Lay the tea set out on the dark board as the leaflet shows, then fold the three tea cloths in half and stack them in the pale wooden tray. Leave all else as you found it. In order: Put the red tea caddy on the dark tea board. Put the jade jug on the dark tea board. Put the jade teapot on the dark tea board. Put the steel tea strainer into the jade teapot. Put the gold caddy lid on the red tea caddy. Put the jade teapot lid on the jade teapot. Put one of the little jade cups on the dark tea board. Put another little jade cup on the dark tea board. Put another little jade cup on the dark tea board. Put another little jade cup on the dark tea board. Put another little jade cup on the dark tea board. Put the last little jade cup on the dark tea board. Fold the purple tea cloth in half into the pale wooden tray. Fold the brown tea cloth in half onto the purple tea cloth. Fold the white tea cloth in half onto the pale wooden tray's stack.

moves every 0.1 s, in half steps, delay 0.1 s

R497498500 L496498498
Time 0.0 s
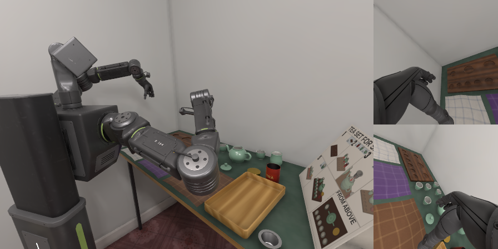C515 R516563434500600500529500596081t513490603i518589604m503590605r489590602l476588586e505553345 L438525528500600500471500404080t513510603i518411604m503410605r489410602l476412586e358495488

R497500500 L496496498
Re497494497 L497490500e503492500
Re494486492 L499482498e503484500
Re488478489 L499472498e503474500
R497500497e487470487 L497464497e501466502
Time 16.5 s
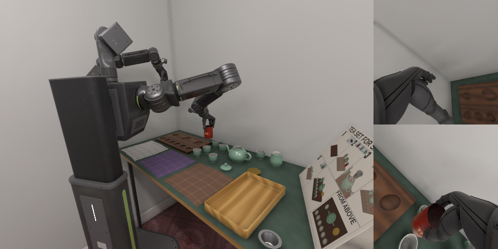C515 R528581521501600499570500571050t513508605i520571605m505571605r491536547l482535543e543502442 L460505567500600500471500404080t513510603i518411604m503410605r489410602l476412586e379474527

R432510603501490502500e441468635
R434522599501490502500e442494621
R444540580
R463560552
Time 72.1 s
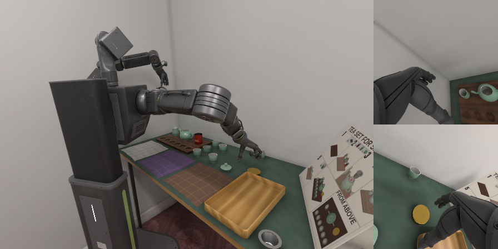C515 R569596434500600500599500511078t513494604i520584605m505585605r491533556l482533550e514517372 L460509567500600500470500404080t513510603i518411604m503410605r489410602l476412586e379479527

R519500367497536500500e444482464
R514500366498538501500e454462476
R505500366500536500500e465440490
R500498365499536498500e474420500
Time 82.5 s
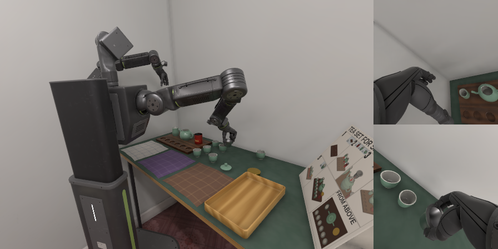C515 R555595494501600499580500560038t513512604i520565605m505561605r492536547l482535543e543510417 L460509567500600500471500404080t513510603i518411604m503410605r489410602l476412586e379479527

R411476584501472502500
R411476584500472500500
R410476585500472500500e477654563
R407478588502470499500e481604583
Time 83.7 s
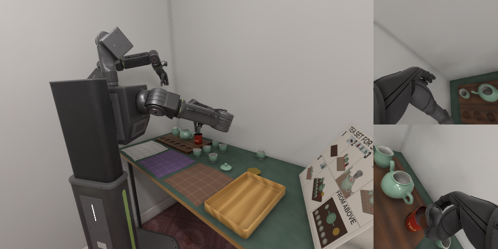C515 R511586543501600500546500589039t513512604i520565605m505562605r492536547l482535543e536550458 L460509567500600500471500404080t513510603i518411604m503410605r489410602l476412586e379479527

R420498598501494502500e458458613
R426498593501494502500e455456602
R434498583501494502500e455454590
R447500568e459456573
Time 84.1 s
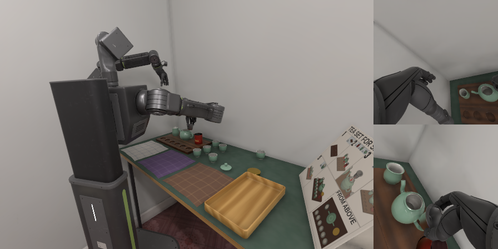C515 R500586557501600500542500591039t513512604i520565605m505562605r492536547l482535543e531544473 L460509567500600500471500404080t513510603i518411604m503410605r489410602l476412586e379479527

R460500549503498500500e467466554
R474500532503498500500
hold
Rt501509499i500496499
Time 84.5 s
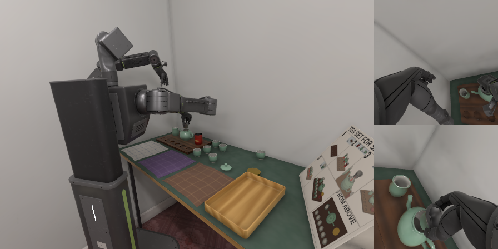C515 R492586568501600500540500592039t513512604i520565605m505562605r492536547l482535543e526538483 L459509567500600500470500404080t513510603i518411604m503410605r489410602l476412586e379478527

Rt501507500m500495499
R499498498i500497500
hold
Rt500508499
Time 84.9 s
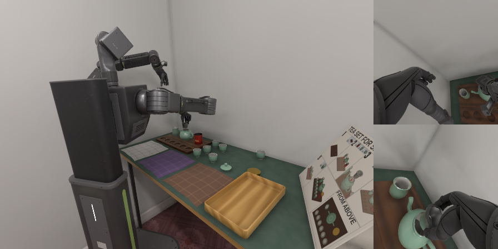C515 R492586568500600500540499592039t513512604i520565605m505562605r492536547l482535543e525538483 L460509567500600500470500404080t513510603i518411604m503410605r489410602l476412586e379478527

R499504498502500499500
R499508498502500496500
R499512498
R499512498502500496500
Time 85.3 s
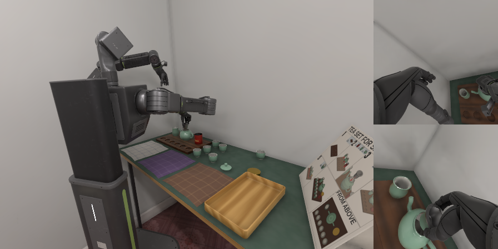C515 R492587568502600501540499592039t513512604i520566605m505562605r492536547l482535543e525539483 L459509567500600500470500404080t513510603i518411604m503410605r489410602l476412586e379478527

R499512498502500496500
R499512498503500495500
R499514498
R499514498505500496500
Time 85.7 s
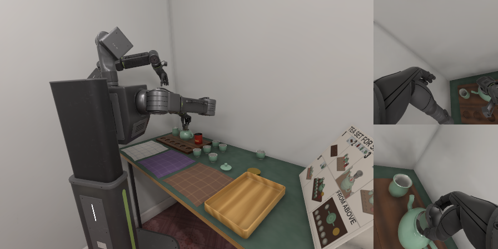C515 R492589569504600502540496592039t513512604i520566605m505562605r492536547l482535543e525540484 L459509567500600500470500404080t513510603i518411604m503410605r489410602l476412586e379478527

R500514497
R500510497503500497500
R499508498
R499506498
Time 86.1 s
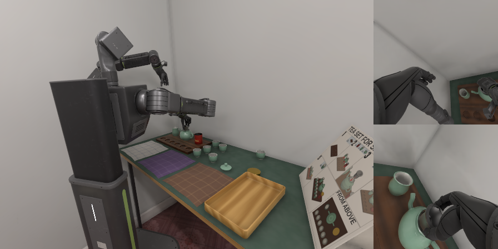C515 R492592568505600504540494592039t513512604i520566605m505562605r492536547l482535543e525541483 L460509567500600500470500404080t513510603i518411604m503410605r489410602l476412586e379478527

R499506498
R499506498
R499506498
R499506498
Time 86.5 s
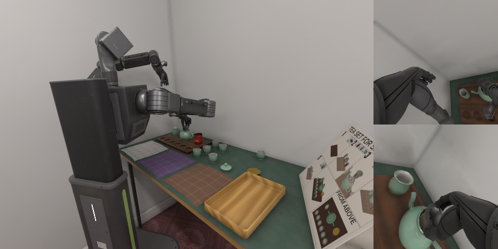C515 R492593569506600504540494592039t513512604i520566605m505562605r492536547l482535543e524542483 L459509567500600500470500404080t513510603i518411604m503410605r489410602l476412586e379478527

R499506498
R499498498t501509500i499495500
Ri499495499m500494498
hold
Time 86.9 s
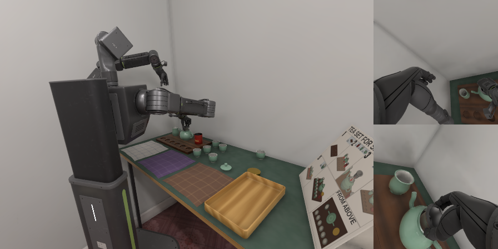C515 R492593569506600504540494592039t513512604i520565605m505562605r492536547l482535543e524542483 L459509567500600500470500404080t513510603i518411604m503410605r489410602l476412586e379478527

Rt501510499
hold
hold
Rt500509499i500497500m500495499
R499500498t500504500i500498500m500498500
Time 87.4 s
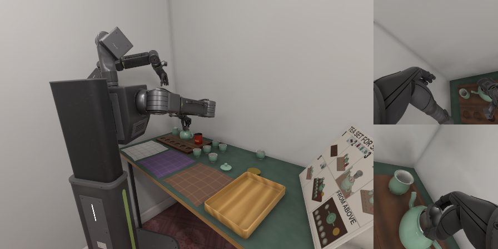C515 R492593569506600504540494592038t514512604i520565605m505561605r492536547l482535543e524542483 L459509567500600500470500404080t513510603i518411604m503410605r489410602l476412586e379478527

R497502497t500499500i499500500m500501500
R497504497i500501500
R497506497t500498500i500501500m500501500
Rt500497500i500502500m500502500
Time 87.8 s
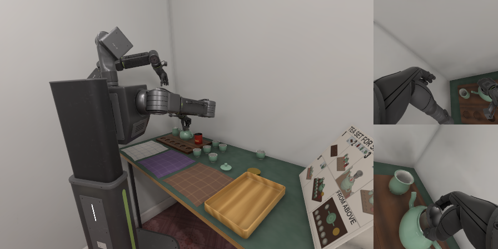C515 R492593569506600504540494592041t513511604i520567605m505563605r492536547l482535543e524542483 L459509567500600500470500404080t513510603i518411604m503410605r489410602l476412586e379478527

R499498498t500495500i500503500m500504500
Rt500488500i500510500m500513500r500500503l500499503
Rt500483500i500512500m500515500r500499503
Rt500489500i500509500r500498506l501498505
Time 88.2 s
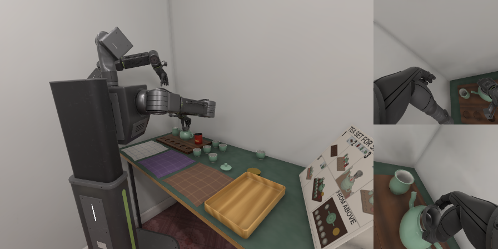C515 R492593569506600504540494592062t513500604i520576605m505575605r492536549l482534545e524542483 L460509567500600500470500404080t513510603i518411604m503410605r489410602l476412586e379479527

Rt500498500r500499503l500500503
Rr500500503
R499496498t500499500i500504500m500504500r500500502l500500501
R499486498t499497500i500505500m500505500l500500501
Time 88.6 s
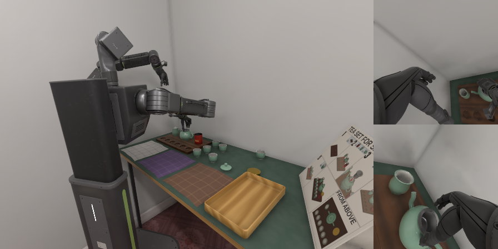C515 R492593568506600504540494592070t513498604i520580605m505580605r492534553l481534548e524542483 L459509567500600500470500404080t513510603i518411604m503410605r489410602l476412586e379478527

R502474496r500499502l501499502
R513468479498504501500
R529468460498506501500e532470473
R552478434497512503500e550468448
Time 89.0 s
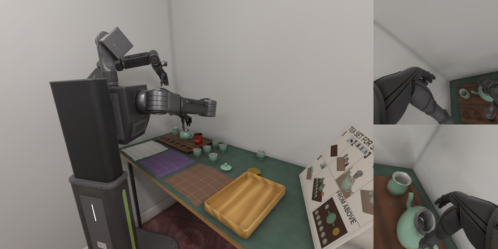C515 R493590567505600504541494591078t512494604i520585605m505584605r492534555l482533550e525541482 L459509567500600500470500404080t513510603i518411604m503410605r489410602l476412586e379478527

R568490413495514504500e559472427
R578498399497516505500e562480409
R581502394497516505500
R582504393497516505500
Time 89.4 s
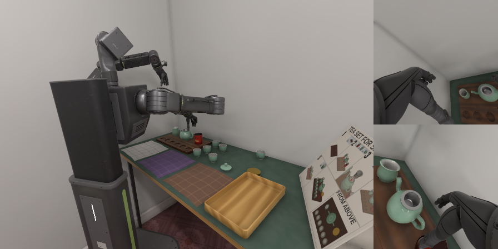C515 R504588553503600502548496588078t512494604i520585605m505585605r492533555l482533550e534536471 L460509567500600500470500404080t513510603i518411604m503410605r489410602l476412586e379478527

R582506393494516505500
R584508394495518504500
R585510396497522503500
R586510397498526501500
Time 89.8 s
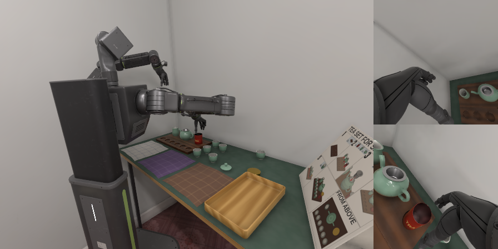C515 R518589535501600501556499583078t512494604i520585605m505585605r492533555l482533550e542534453 L460509567500600500470500404080t513510603i518411604m503410605r489410602l476412586e379478527

R587512399498528501500
R587514399498530501500
R587514399497528500500
R587514399499528498500
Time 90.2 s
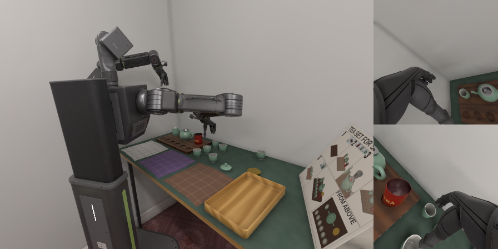C515 R533591518500600500569500573078t512494604i520585605m505585605r492533555l482533550e545531434 L460509567500600500470500404080t513510603i518411604m503410605r489410602l476412586e379478527

R586514400499528498500
R583514397499528498500
R581514394499528498500
R577516392500528500500
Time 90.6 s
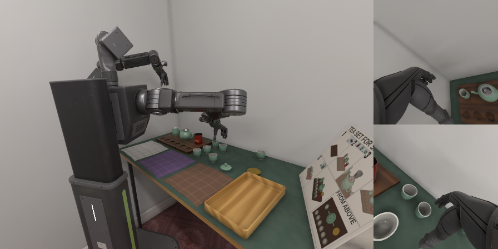C515 R547594501500600500580500561078t512494604i520585605m505585605r492533555l482533550e544525418 L460509567500600500470500404080t513510603i518411604m503410605r489410602l476412586e379479527

R573516390500528500500
R569518388500528500500e474468428
R565518384499528498500
R561518382499526498500
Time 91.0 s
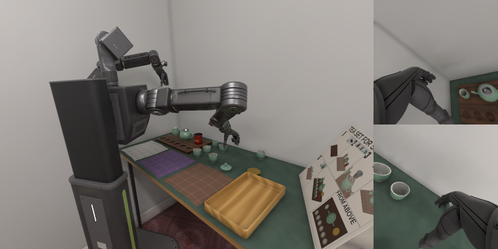C515 R559597482500600500588500547078t512494604i520585605m505585605r492533555l482533550e540519405 L460509567500600500470500404080t513510603i518411604m503410605r489410602l476412586e379479527

R557520380499526498500
R552520378500526500500
R548520379500526500500
R543518389500524500500
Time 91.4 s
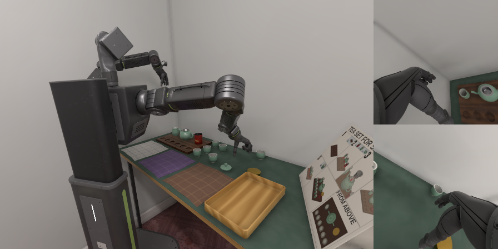C515 R569601462500600500594500533078t512494604i520585605m505585605r492533555l482533550e534513395 L460509567500600500470500404080t513510603i518411604m503410605r489410602l476412586e379479527

R538516401499522498500e476488465
R528512425499518498500
R521508447500512500500
R510504468500508500500
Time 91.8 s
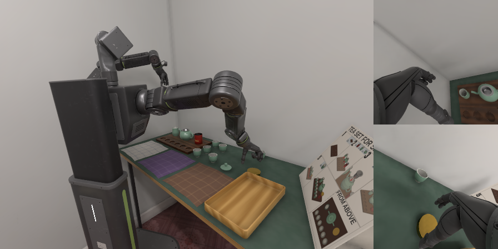C515 R575604446500600500598500521078t512494604i520585605m505585605r492533555l482533550e529510388 L460509567500600500470500404080t513510603i518411604m503410605r489410602l476412586e379478527

hold
hold
R499498498
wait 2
R499502498
